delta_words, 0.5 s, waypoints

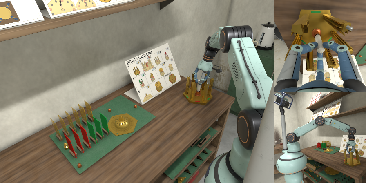R 374 668 1043, -17 98 -5, -95 -18 -27, 17, tips 0 -16 146, 14 8 146, -15 8 146. Base. Camera 1587, -3 57 82, 100 5 0

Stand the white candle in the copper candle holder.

R down 8 close 15t500507496i492496496m509495495 B500500500
